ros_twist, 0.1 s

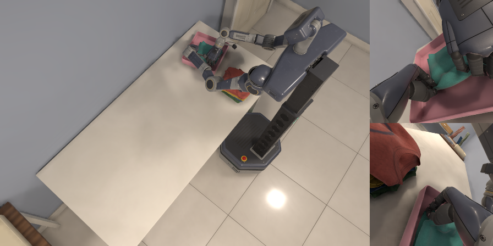R 508 27 34, 3 4 -100, -20 98 3, 0, tips 14 39 124, 21 48 125, 4 52 126, -13 50 122, -28 51 110. L 646 77 34, 6 -5 -100, -49 87 -7, 0, tips 15 -37 125, 21 -51 126, 4 -50 126, -13 -50 122, -28 -51 109. Base. Camera -209 1057 1747, 28 -30 -91, -70 -72 2

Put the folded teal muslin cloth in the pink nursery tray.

right_twist: {linear: {x: 0.002, y: 0.004, z: -0.002}, angular: {x: 0.00, y: 0.00, z: 0.00}}
right_gripper: {position: 0.020}
right_thumb: {thumb_x: -0.004, thumb_y: -0.043, thumb_z: 0.003}
right_index: {index_x: -0.004, index_y: 0.040, index_z: 0.000}
right_middle: {middle_x: -0.001, middle_y: 0.035, middle_z: -0.003}
right_ring: {ring_x: 0.009, ring_y: 0.005, ring_z: -0.009}
right_little: {little_x: 0.001, little_y: 0.031, little_z: -0.004}
left_twist: {linear: {x: 0.000, y: 0.005, z: -0.003}, angular: {x: 0.00, y: 0.00, z: 0.00}}
left_gripper: {position: 0.020}
left_thumb: {thumb_x: 0.000, thumb_y: 0.045, thumb_z: 0.007}
left_index: {index_x: -0.001, index_y: -0.048, index_z: 0.000}
left_middle: {middle_x: -0.001, middle_y: -0.033, middle_z: -0.007}
left_ring: {ring_x: 0.000, ring_y: 0.000, ring_z: 0.000}
left_little: {little_x: 0.001, little_y: -0.032, little_z: -0.001}
cmd_vel: {linear: {x: 0.000, y: 0.000}, angular: {z: 0.00}}
